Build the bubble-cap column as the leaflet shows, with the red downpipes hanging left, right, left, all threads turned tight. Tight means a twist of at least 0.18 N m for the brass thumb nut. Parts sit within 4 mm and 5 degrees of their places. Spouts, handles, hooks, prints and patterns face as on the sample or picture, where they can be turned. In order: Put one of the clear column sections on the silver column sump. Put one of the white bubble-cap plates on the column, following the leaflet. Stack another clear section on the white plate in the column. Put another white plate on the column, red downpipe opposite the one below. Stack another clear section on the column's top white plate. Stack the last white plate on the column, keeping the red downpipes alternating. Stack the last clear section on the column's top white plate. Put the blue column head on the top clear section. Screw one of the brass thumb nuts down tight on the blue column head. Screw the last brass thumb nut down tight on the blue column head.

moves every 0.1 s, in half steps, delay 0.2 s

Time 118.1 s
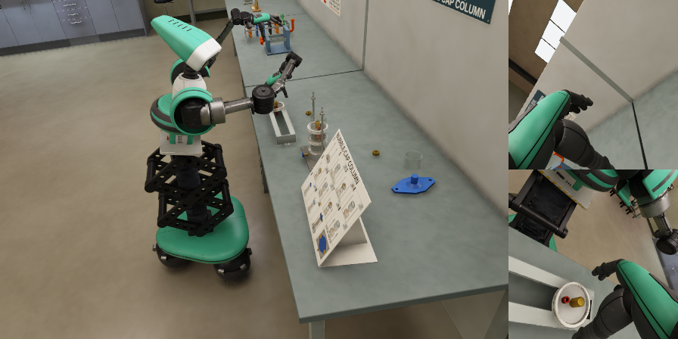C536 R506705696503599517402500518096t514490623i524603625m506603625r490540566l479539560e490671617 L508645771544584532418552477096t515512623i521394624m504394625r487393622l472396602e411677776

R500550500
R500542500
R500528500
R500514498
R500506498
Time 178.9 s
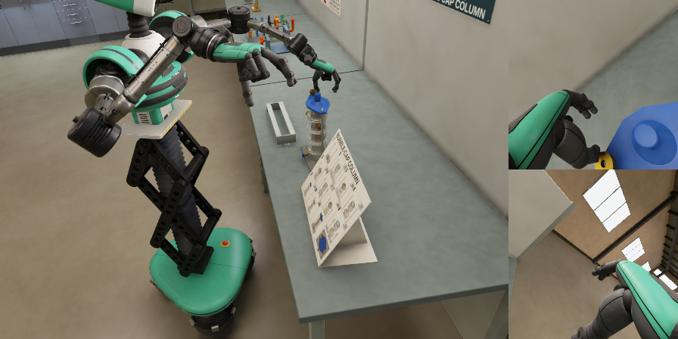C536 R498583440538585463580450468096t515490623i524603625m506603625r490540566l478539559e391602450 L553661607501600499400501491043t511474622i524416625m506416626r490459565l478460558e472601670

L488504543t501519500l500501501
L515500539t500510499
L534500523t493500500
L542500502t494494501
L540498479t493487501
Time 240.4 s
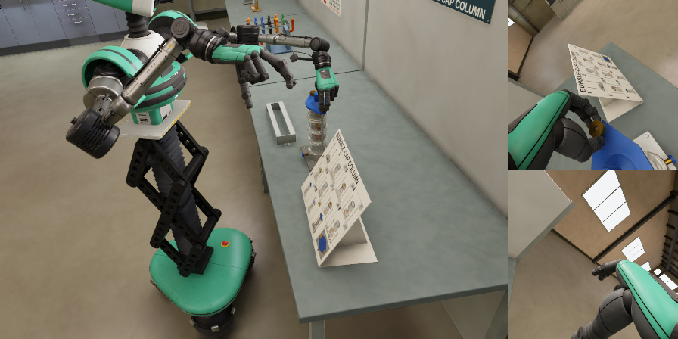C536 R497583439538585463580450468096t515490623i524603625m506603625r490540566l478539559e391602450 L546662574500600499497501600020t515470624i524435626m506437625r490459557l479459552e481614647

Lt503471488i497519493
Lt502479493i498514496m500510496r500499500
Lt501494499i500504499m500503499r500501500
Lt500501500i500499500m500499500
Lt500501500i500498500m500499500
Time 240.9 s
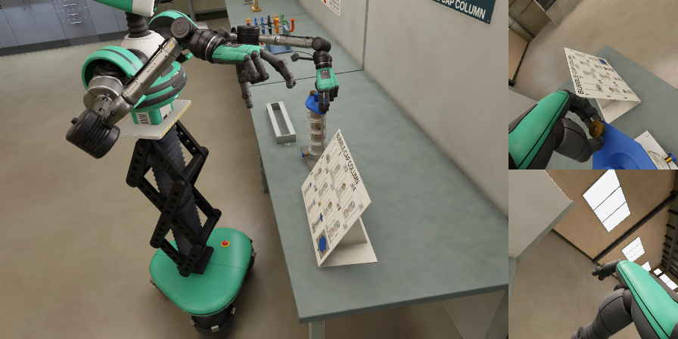C536 R497583439538585463580450468096t515490623i524603625m506603625r490540566l478539559e391602450 L546662574501600499498501600020t514471624i524435626m505437625r490457556l478459551e481614647

Lt500501500i500498500m500498500
Lt501502500i500498500m500498500
Lt501506500i500495500m500494500r500501502l500501501
Lt501511500i500491499m501488499r500503503l501503503
L500498500t500509500r500501506l501502505
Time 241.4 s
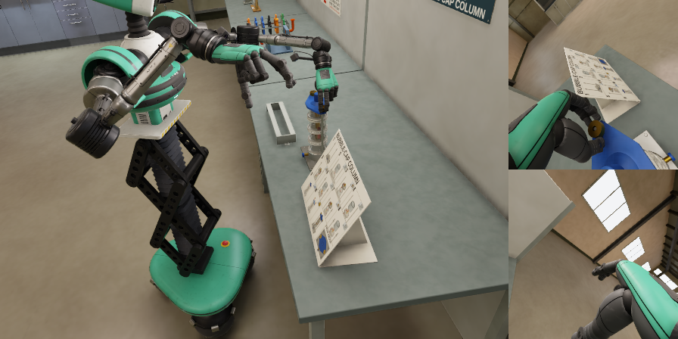C536 R497583439538585463580450468096t515490623i524603625m506603625r490540566l478539559e391602450 L546662574500600499498501600028t515474624i524430626m505432626r490458556l478459551e480614648

Lt500505500i500496500m501495500
Lr500500503
Lr500500502l500499503
Lr500500502
Lr500500502l500500503
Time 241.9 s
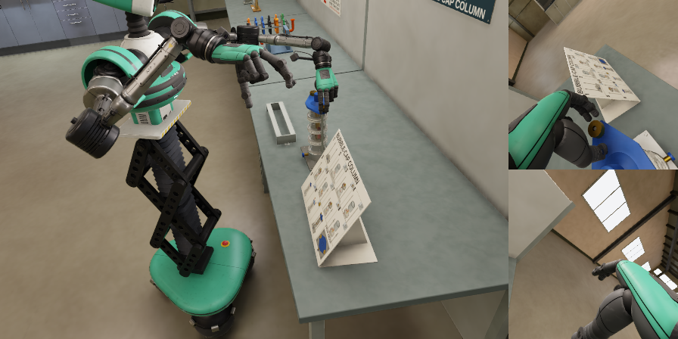C536 R497583439538585463580450468096t515490623i524603625m506603625r490540566l478539559e391602450 L546662574501600500498500600045t515483624i524423626m506423625r490460562l479461556e480614648

L500500500500496500500r500500502
L500500500500476500500r500500502
L500500502500450500500e488490545
L500498502500426500500
L500498502500414500500
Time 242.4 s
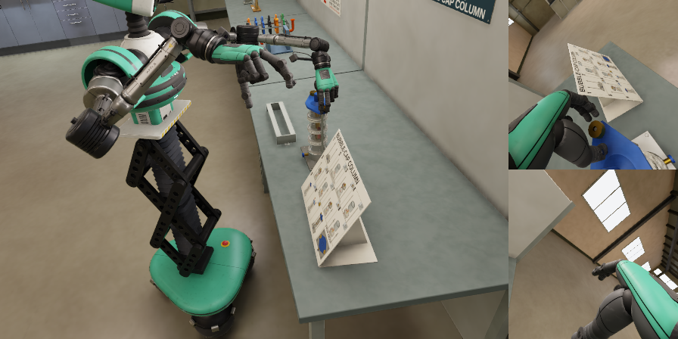C536 R497583439538585463580450468096t515490623i524603625m506603625r490540566l478539559e391602450 L546662574501600500481500598045t515483624i524423626m506423625r490460565l478461559e479613652

L498498500498408500500
L498500498498408500500e492498517
L500500498500404500500
L502500498500400500500
L502498498500408500500
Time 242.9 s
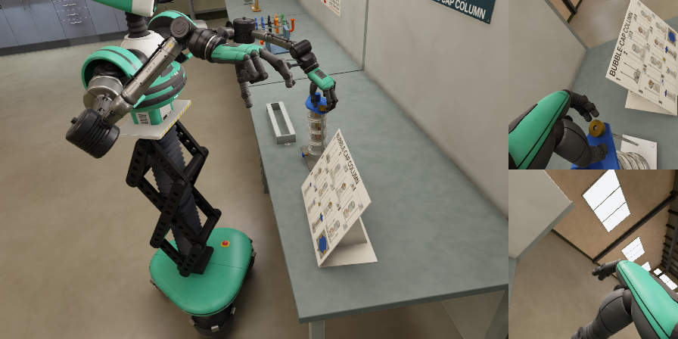C536 R497583439538585463580450468096t515490623i524603625m506603625r490540566l478539559e391602450 L546662574500600500418500557045t515483624i524423626m506423625r490460566l479461559e477611659

L500498498500424500500
L500498500502450500500
L500500502502476500500
hold
hold
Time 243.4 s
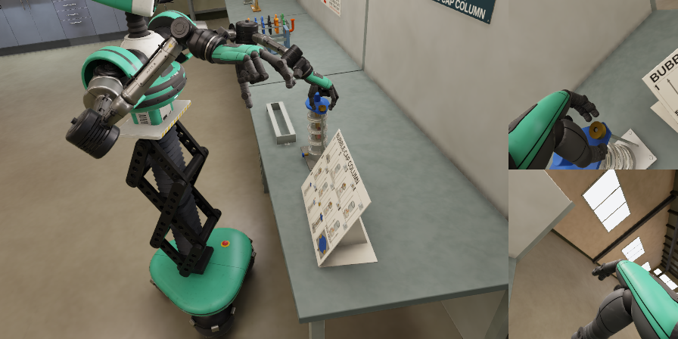C536 R497583439538585463580450468096t515490623i524603625m506603625r490540566l478539559e391602450 L546662574501600500400501505045t515483624i524423626m506423625r490460566l479461559e480612652

hold
hold
hold
L500500498
hold
hold
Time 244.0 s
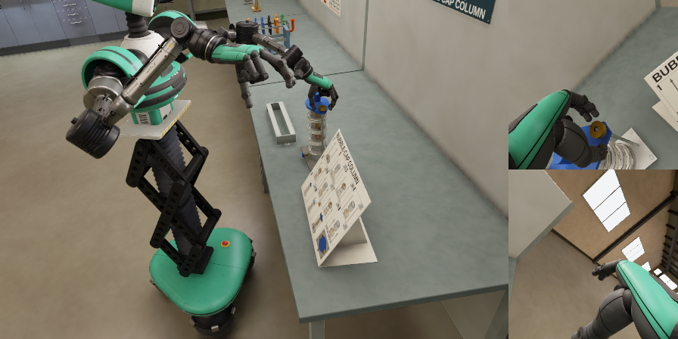C536 R497583439538585463580450468096t515490623i524603625m506603625r490540566l478539559e391602450 L546662574501600500400501505045t515483624i524423626m506423625r490460566l479461559e480612651

hold
L518500479500494500500t500504500i500496500m500496500
L539500463500488500500t500508500i500492500m500492500
L561500471500484500500m500493500
L567498496500484498500e510494451
L543498512500484498500e506492474
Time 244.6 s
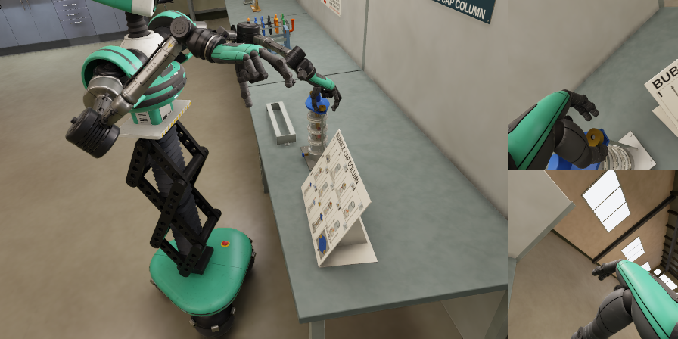C536 R497583439538585463580450468096t515490623i524603625m506603625r490540566l478539559e391602450 L551662570500600500400500500055t515488624i524418626m506418625r490460566l479461559e482612642

L511498517500486498500e502494496
L479502512500490500500t498499500
L465500509t497500500
L462500517t495503500
L469500529t493505500
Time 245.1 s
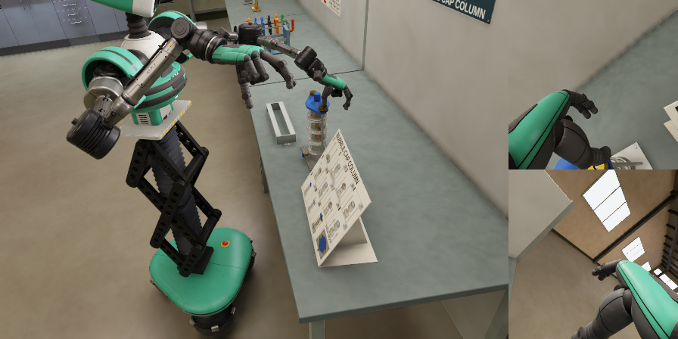C536 R497583439538585463580450468096t515490623i524603625m506603625r490540566l478539559e391603450 L556662571501600500401501488056t519486624i524416626m506416625r490460566l479461559e483611640

L486500541t491505500
L506500545t489503500
L525500534t491498500
L536502521t495495500
L533502513t501496500
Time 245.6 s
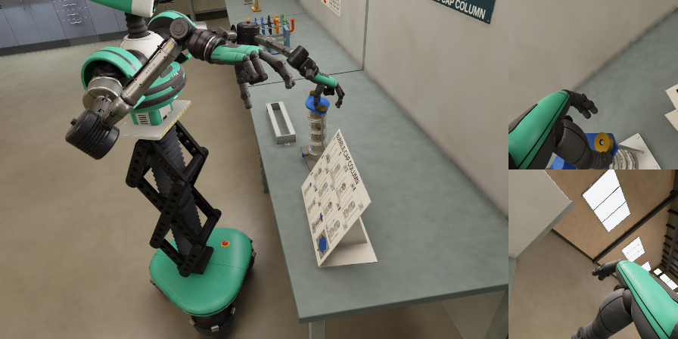C536 R497583439538585463580450468096t515490623i524603625m506603625r490540566l478539559e391603450 L553662578501600500401501488065t512495624i524416626m506416625r490460566l479461559e481612648

L519500512t504498500
L481498508t505499500
L450498502
L444498477e497496510
L460498454
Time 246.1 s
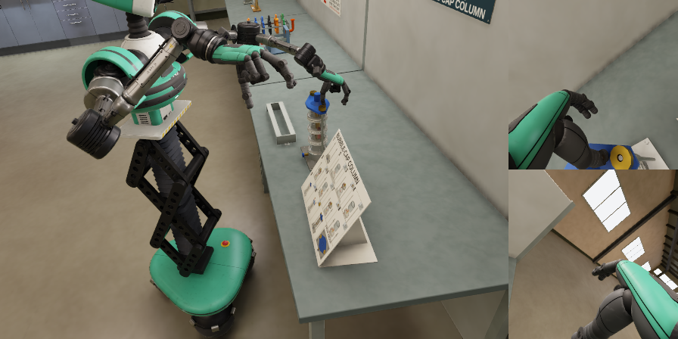C536 R497583439538585463580450468096t515490623i524603625m506603625r490540566l478539559e391603450 L555662581500600500401501489060t514491624i524416626m506416625r490460566l479461559e480612650

L480500458
L492502479
hold
L500498502
hold
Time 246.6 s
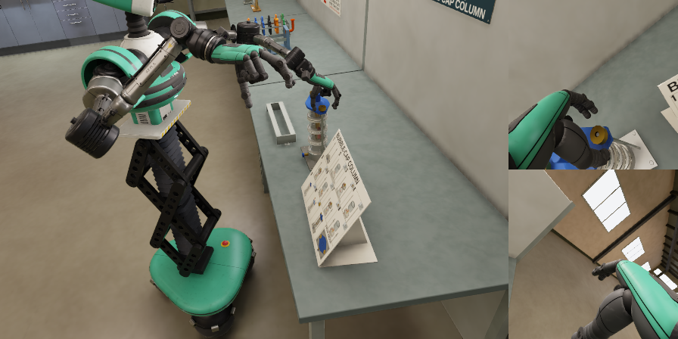C536 R497583439538585463580450468096t515490623i524603625m506603625r490540566l478539559e391602450 L548662574501600500401501488060t515491624i524416626m506416625r490460566l479461559e481612647

hold
L498498500500486500500t500498500i500502500m500503500
L496500498500472500500t500492500i500508500m500508500
L494500497500466500500t500488500i500511500m500512500
L496500500500466500500t500489500i500512500m500512500
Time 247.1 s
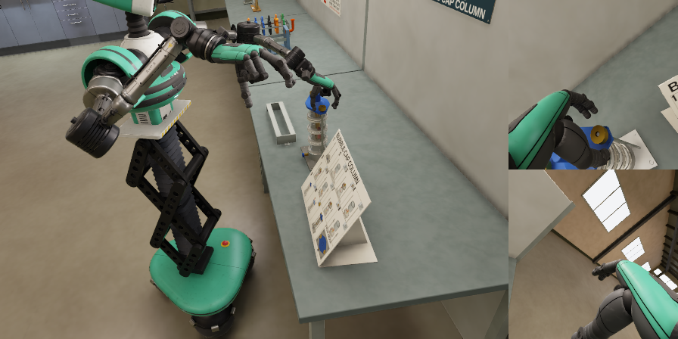C536 R497583439538585463580450468096t515490623i524603625m506603625r490540566l478539559e391602450 L548662574501600500402501483058t515490624i524417626m506417625r490460566l479461559e482612645

L496498502500466500500t500490500i500513500m500512500
L494498499500464500500t500490500i500513500m500512500
L494498499500464500500t501493498i499504498m500502498
L496500500500466500500t502479494i498507497m500506496r500500497l500500498e505496468
L498500500500466500500t504466486i497512494m499511493l501500497
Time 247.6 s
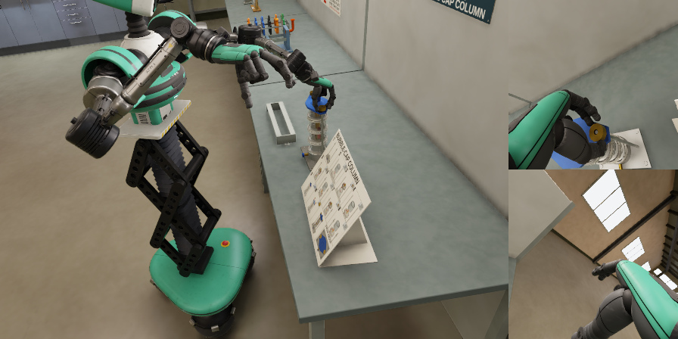C536 R497583439538585463580450468096t515490623i524603625m506603625r490540566l478539559e391602450 L546662574500600500411500454025t514476625i524436626m506436625r490460566l479461559e483613638

L498498502502468500500t504469487i498514495r500500497
L498498502502478500500t506467485i498516494m499513494r500500497l501499497
Lr500500497
Lt506463483i497523492m500520492r500500497l500500498
L500496504500504500500r500500497l500500498
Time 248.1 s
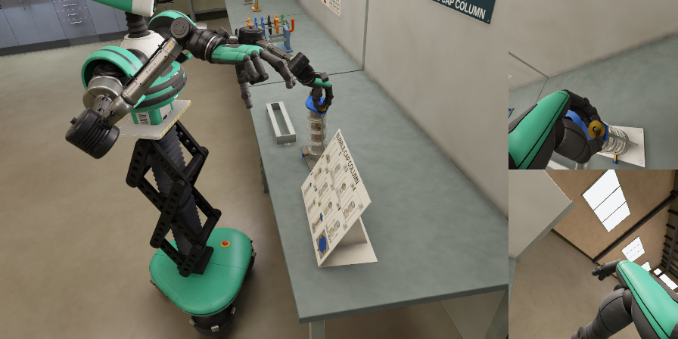C536 R497583439538585463580450468096t515490623i524603625m506603625r490540566l478539559e391602450 L546662574500600500425500434020t514470623i524436624m505436623r490460561l479460556e483613631

L500496504500526500500
L500498502500552500500t505462482r500499498l500499498
L500498502498580500500
L500498502498598500500t505463483i495519492m498517491r499499499l500499498e484490593
L500498502500610500500t505464484m498517492r499499499
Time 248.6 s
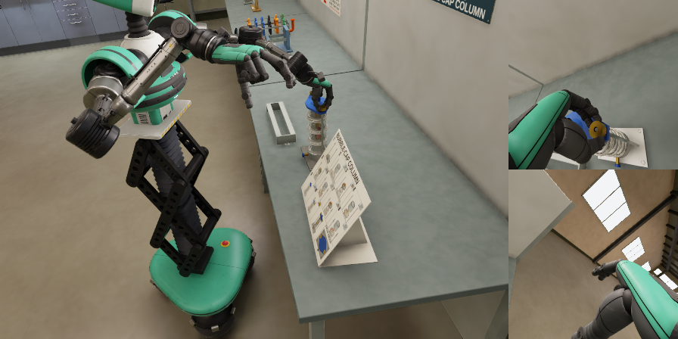C536 R497583439538585463580450468096t515490623i524603625m506603625r490540566l478539559e391602450 L546662574501600500412501452019t515471623i525437625m507437624r491459558l479460553e482613641

L500498502500608500500t504465484l500499499
L498498500498594500500
L498498500498574500500t500463483i498522491r500499499
L498498500498544500500
L498498500498520500500
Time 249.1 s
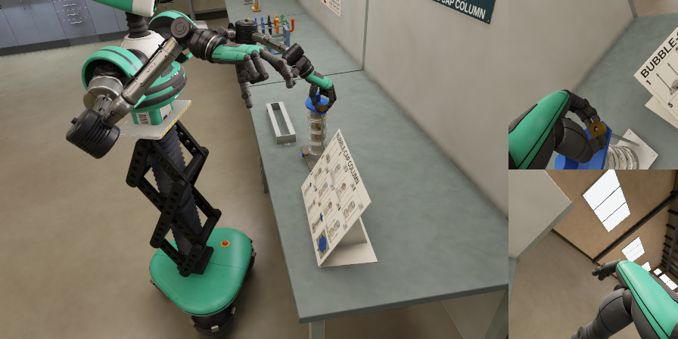C536 R497583439538585463580450468096t515490623i524603625m506603625r490540566l478539559e391602450 L546662574501600500406501535019t519471624i522436625m505439624r490458557l478458551e478612657

hold
Lt498464483r500499500
hold
L498498500500520500500e500492504
L498498500502554500500t498464484i498521492
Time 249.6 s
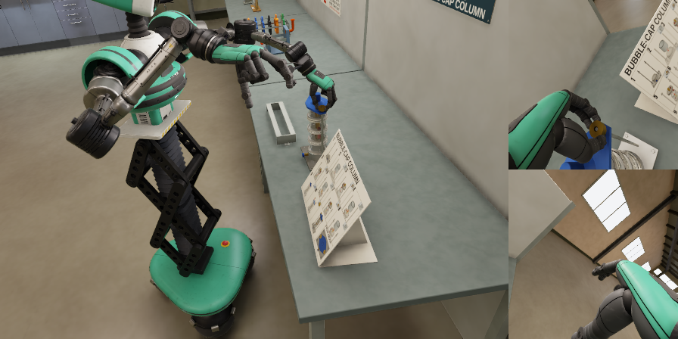C536 R497583439538585463580450468096t515490623i524603625m506603625r490540566l478539559e391602450 L546662574501600499412501547019t518471624i523436625m505439624r490457556l478458551e477612658

L498498502502582500500e502492500
L498498502500594500500
L498498502498594500500t499466485i496520492m500517491
L498498500498570500500t499467486i495519493
L498498500498536500500
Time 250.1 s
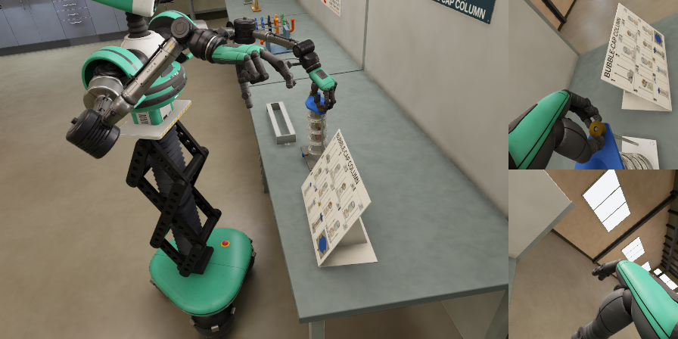C536 R497583439538585463580450468096t515490623i524603625m506603625r490540566l478539559e391602450 L546662574501600500450500587019t515471623i526436625m506438624r490457556l478458551e478612656

Lt500467487i496518494m498516492
Lt500467486i497518493
Lt500468487
L500498502500512500500t500469488i497517494
L500498502502548500500
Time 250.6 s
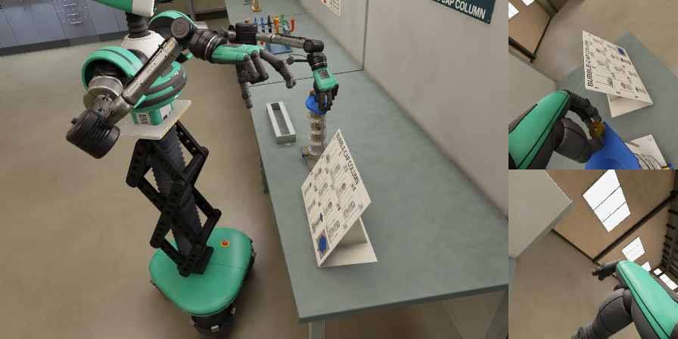C536 R497583439538585463580450468096t515490623i524603625m506603625r490540566l478539559e391602450 L546662574501600499471501596019t514471624i525437625m505438624r490457556l478458551e479613654

L500498502502582498500
L500498502500586500500
L500498502500574500500
L500498502500564498500t499471488
L500498502500552498500m500515492
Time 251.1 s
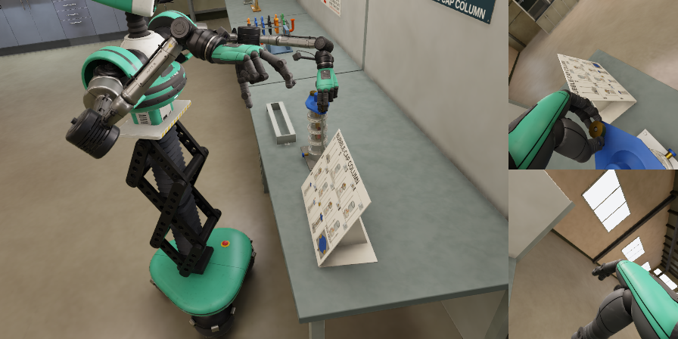C536 R497583439538585463580450468096t515490623i524603625m506603625r490540566l478539559e391602450 L546662574500600499520501598019t515471624i525436625m505438624r490457556l478458551e483613637

L500498502500530500500
Lt498470488i496518493m500516492
Lt497469487
L500496504
Lt497474490i497515494m501513493
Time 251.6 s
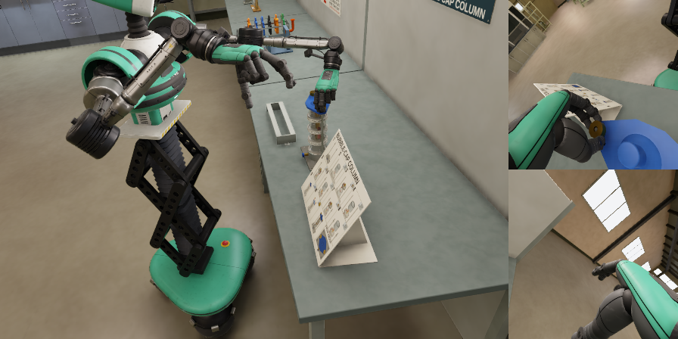C536 R497583439538585463580450468096t515490623i524603625m506603625r490540566l478539559e391602450 L546663574500600499547501588019t516471624i525436625m504438624r490457556l478458551e484610623

Lt499490497i499506498m501505497
Lt500501500i501500500m500499500
Lt500501500i500499500
Lt499502500i500499500m500499500
Lt499502500i500499500m500499500
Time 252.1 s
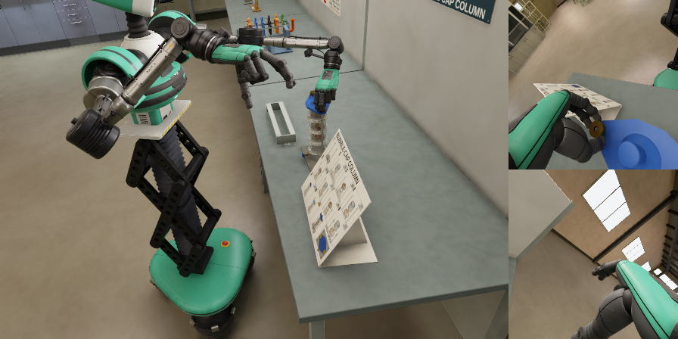C536 R497583439538585463580450468096t515490623i524603625m506603625r490540566l478539559e391602450 L546662574500600499547501588023t517473624i525434626m504436624r490457556l478458551e484610623

Lt499505500i500496500m500496500r500500501l500500501
Lt499509500i499490499m501488500r500502503l501502503
L498500500t499508500i499490499m501485500r500503504l501503504
L498500500i499494500m502492501r500503504l501502505
Lr500501505l500501504
Lm501502500r500500504l500500503
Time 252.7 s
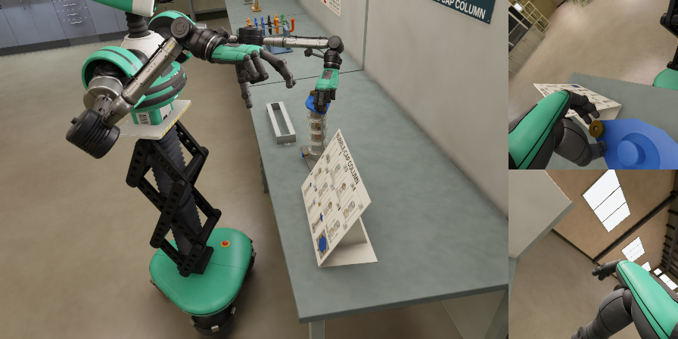C536 R497583439538585463580450468096t515490623i524603625m506603625r490540566l478539559e391602450 L546662574500600499548501588044t515481624i524423625m505422625r490459560l479461554e484610623

Li500501500r500499503l500500503
Lm500501500r500500502
L500500500500496500500r500500502
L500500500500478500500
L500500502500456500500e496518596
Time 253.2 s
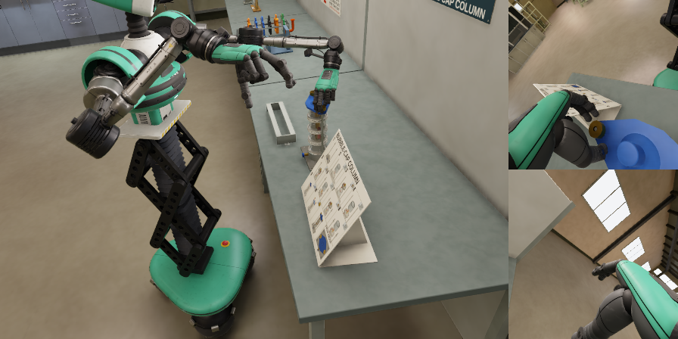C536 R497583439538585463580450468096t515490623i524603625m506603625r490540566l478539559e391602450 L546662574500600499547501588045t515483624i524423625m506423625r490460565l478461559e484610624

L500500504500432500500
L498500502500410500500
L498498500498400500500e474502610
L496498498496400500500
L498498498498402500500
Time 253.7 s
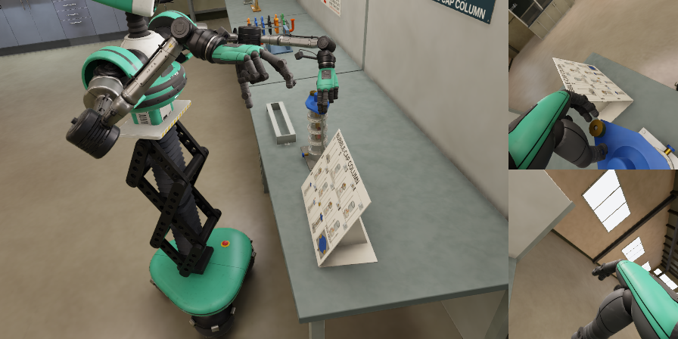C536 R497583439538585463580450468096t515490623i524603625m506603625r490540566l478539559e391602450 L546662574501600501497499600044t515483624i524423625m506424625r490460566l478461559e480613649

L498498498498406500500
L498498496498408500500e492502517
L498500498498402500500e498522496
L500500500500394500500
L502498500500404500500
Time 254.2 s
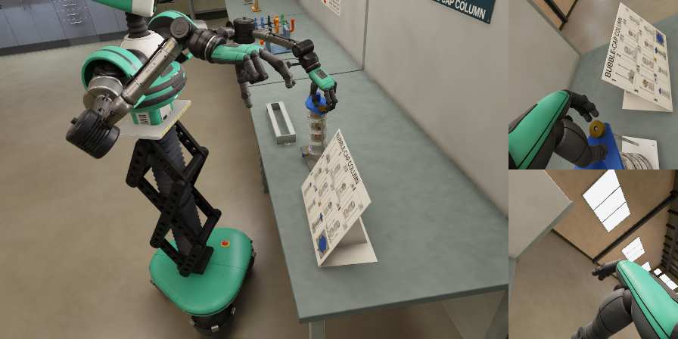C536 R497583439538585463580450468096t515490623i524603625m506603625r490540566l478539559e391603450 L546662574501600500424501565044t515483624i524423625m506424625r490460566l478461559e477613658

L502500498500422500500
L502500500502452500500
hold
L500500502
hold
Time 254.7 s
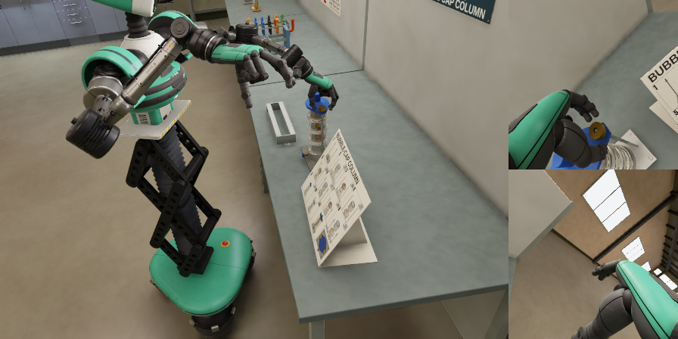C536 R497583439538585463580450468096t515490623i524603625m506603625r490540566l478539559e391602450 L546662574501600500400501506044t515483624i524423625m506424625r490460566l478461559e479614651

hold
L498500500500498500500t500495500i500505500m500505500
L498500500t500490500i500511500m500511500
Lt500489500i500512500m500512500
L498500502t500490500i500511500m500511500
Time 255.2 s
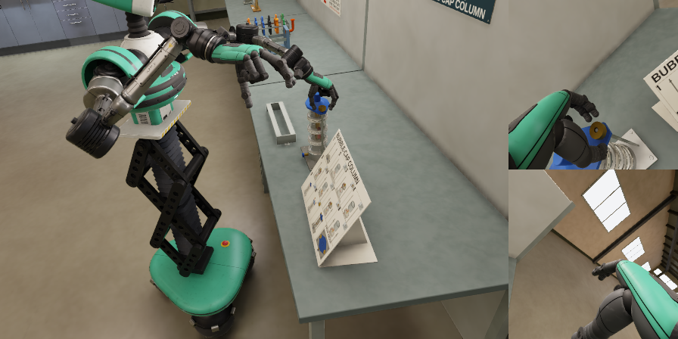C536 R497583439538585463580450468096t515490623i524603625m506603625r490540566l478539559e391602450 L546662574501600500400501505040t515481624i524426625m506426625r490460566l478461559e479614651

Lt500495501i500506500m500505500
Lt500494498i499504498m500504498
Lt502478492i497512495m499511494r500500498l500500498
L498502502500504500500t504464483i496519492m499518490r500500497l501500497
L498500502500526500500t505461481i497521492m499520490
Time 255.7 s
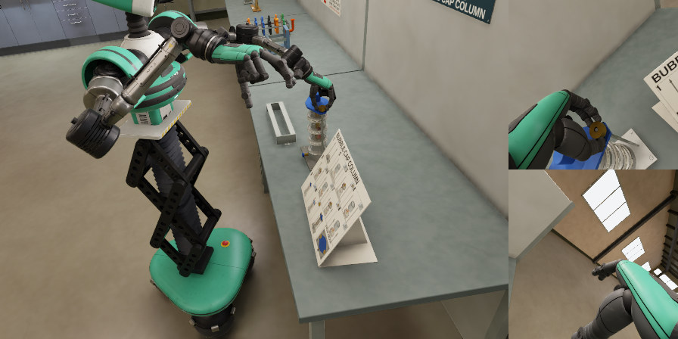C536 R497583439538585463580450468096t515490623i524603625m506603625r490540566l478539559e391602450 L546662574501600500400501505022t515472624i524435625m506436625r490460566l478461559e479614651

L500498502500552500500t505464483i497522492m499519491r500500497l501499497
L500498500500580502500t503472489i498518494m500515494r500500497e487490539
L500500500498596502500t501467486i496521493m500516493l500500498e489484533
L500498500498594500500t499465484i496523491m501517492r500500497l500500498
L498498498498578498500t496463482i496525490l500500498
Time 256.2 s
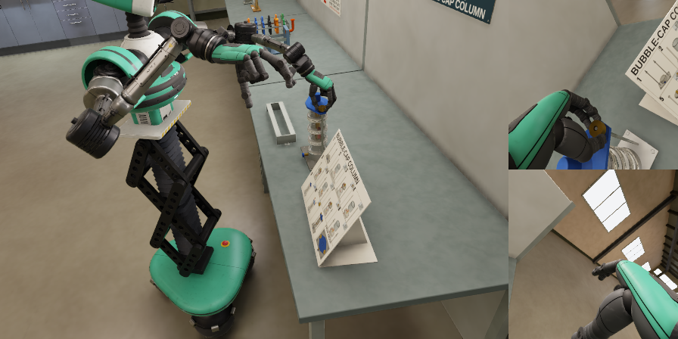C536 R497583439538585463580450468096t515490623i524603625m506603625r490540566l478539559e391603450 L546662575500600501415500552018t522470623i524434626m505439624r490460561l479460555e477613658

L496498496498548498500t491466483m501514493r500499497l500499498
L494496495498522500500t487468484m501511494l500499498
Lt484470486i498525491m501509495
Lt483471487i498524491m501509495r499499499l500499499
Lt482472488i498522492m501508496l500499499
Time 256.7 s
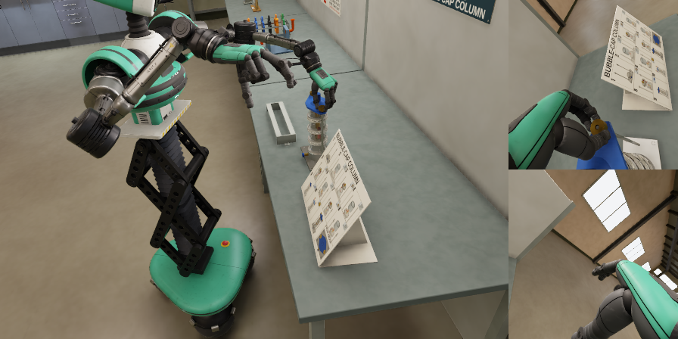C536 R498583439538585463580450468096t515490623i524603625m506603625r490540566l478539559e391602450 L547662575501600499439501579015t528468623i523434626m505442624r490459557l478459552e477613659

Lt494484495i498513497m500505498r500499500
Lt501498500i499501500m500502500r501501500l500501500
Lt502500499i499499500m500501499
Lt501501499i500499499m500500499
Lt500501499i500498499m500499499
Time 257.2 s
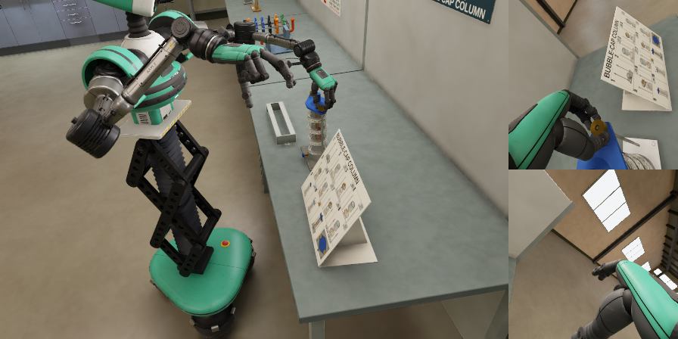C536 R497583439538585463580450468096t515490623i524603625m506603625r490540566l478539559e391602450 L547662575501600499439502579019t528470624i523432626m505440625r491459557l478459551e477613659

Lt500502500i500498500m500498500
Lt495508501i500493500m500489500r499500503l500500502
Lt492513501i500489500m501480500r500501504l501501503
L496498496502500500500t491517501i500485499m502473499r499499505l501502504
Lt493518501i500484500m501479500r500500505l501501505
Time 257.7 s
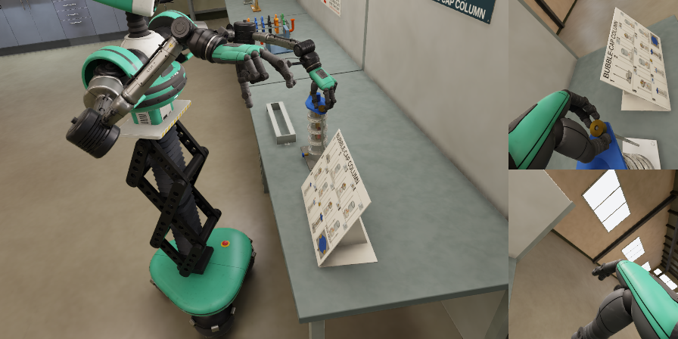C536 R497583439538585463580450468096t515490623i524603625m506603625r490540566l478539559e391602450 L546662574501600499440501580036t524478624i524425626m505429624r490460559l478460553e477613659

Lt495513501i500490500m501490501
Lt497507500i500496500m500498501l500500503
L500500502t498502500r500500502
Ll500500502
hold
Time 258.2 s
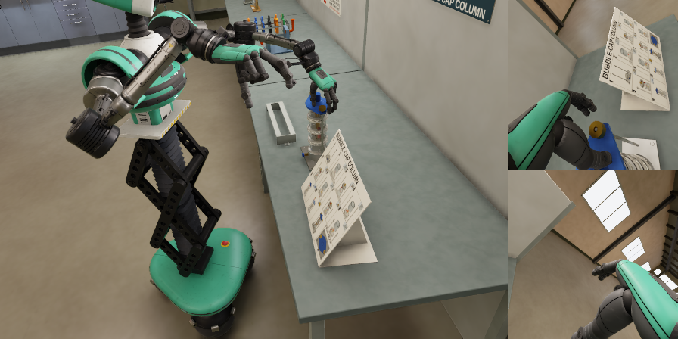C536 R497583439538585463580450468096t515490623i524603625m506603625r490540566l478539559e391602450 L546662574501600500440501580070t516495625i524411625m506410625r490460565l479461559e477613658

hold
L500494500
L500482500
L498470502
L490462503498500500500
L475454508494500497500e489480529
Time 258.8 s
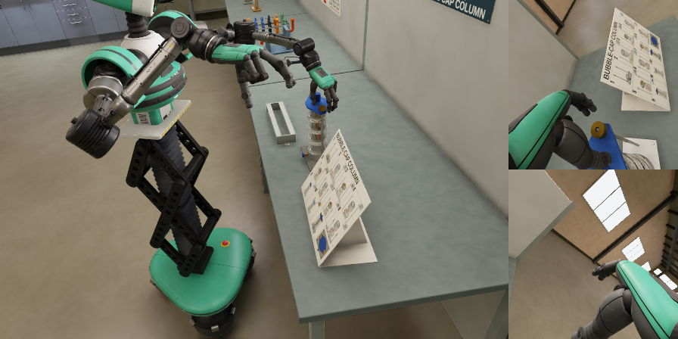C536 R497583439538585463580450468096t515490623i524603625m506603625r490540566l478539559e391602450 L546659574501600500440501580070t515496625i524411625m506410625r490460566l479461560e477612659

L459444514491500493500
L446442523487498489500
L441448531481498486500
L447460532481500486500
L460474525487500491500
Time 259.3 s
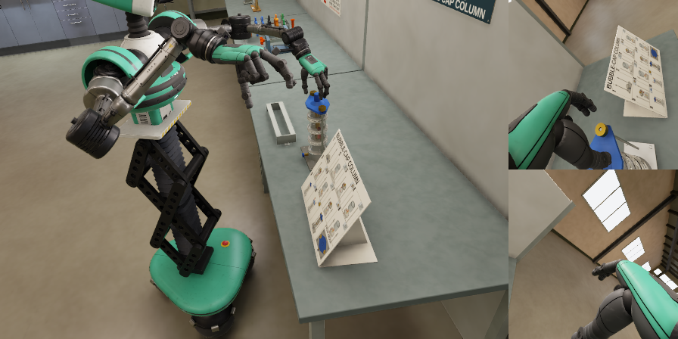C536 R497583439538585463580450468096t515490623i524603625m506603625r490540566l478539559e391602450 L536646578509599491439513578070t515496625i524411625m506410625r490460566l479461560e470608672

L477484512492500495500
L492494505496500498500
hold
L500500500
hold
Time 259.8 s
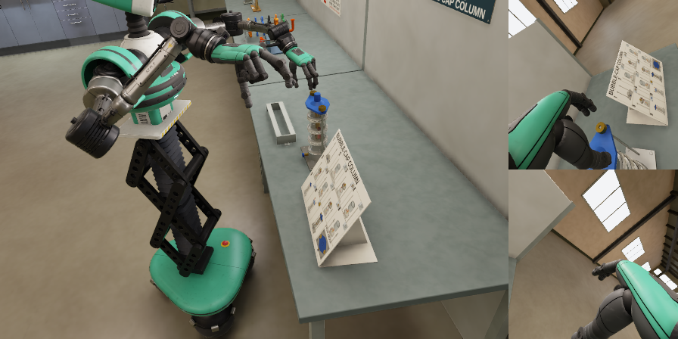C536 R497583439538585463580450468096t515490623i524603625m506603625r490540566l478539559e391602450 L531642581514598484440522577070t515496625i524411625m506410625r490460566l479461560e463607679

hold
hold
hold
hold
hold
hold
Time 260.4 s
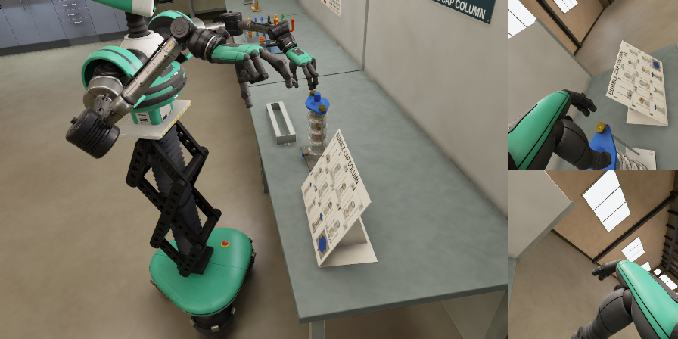C536 R497583439538585463580450468096t515490623i524603625m506603625r490540566l478539559e391602450 L530642581514598484440522577070t515496625i524411625m506410625r490460566l479461560e464607679

hold
hold
hold
hold
hold
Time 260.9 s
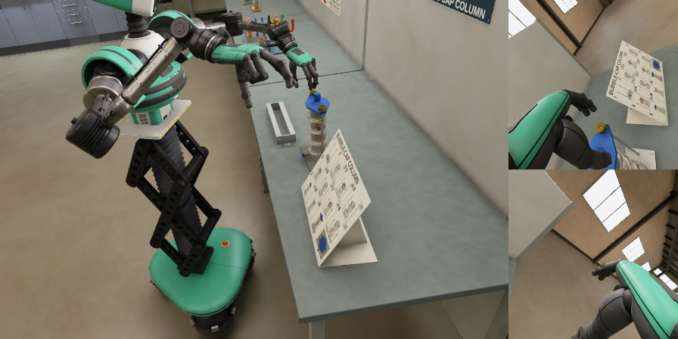C536 R497583439538585463580450468096t515490623i524603625m506603625r490540566l478539559e391602450 L531642581514598484440522577070t515496625i524411625m506410625r490460566l479461560e464607679

done
